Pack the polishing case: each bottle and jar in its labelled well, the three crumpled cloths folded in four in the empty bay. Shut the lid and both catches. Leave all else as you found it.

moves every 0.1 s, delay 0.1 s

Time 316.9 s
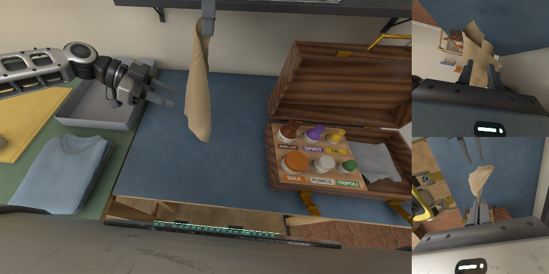C558 R497535329496600500510500600002e563501301 L475579331589546494507500600038e381537282 E505558

L486508500499500496500
L487508500499500496500
L489507500500500497500
L493505500500500498500
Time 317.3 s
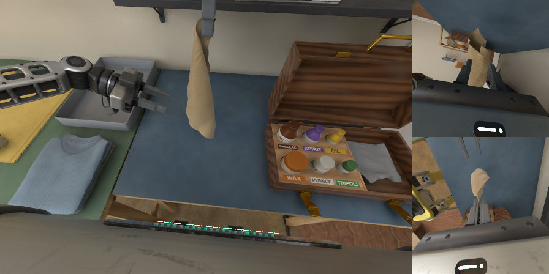C558 R497536329496600500510500600002e563501301 L469583331592540494507501600038e379539279 E505558

L496503500500500499503
L498501500
hold
hold
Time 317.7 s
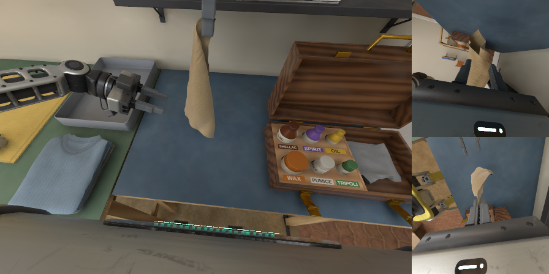C558 R497535329496600500510500600002e563501301 L468583331592538494507500600041e379540278 E505558

hold
hold
hold
hold
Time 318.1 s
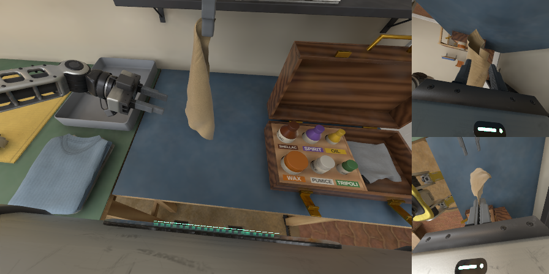C558 R497535329496600500510500600002e563501301 L468584331592539494507500600041e379540278 E505558

hold
hold
hold
hold
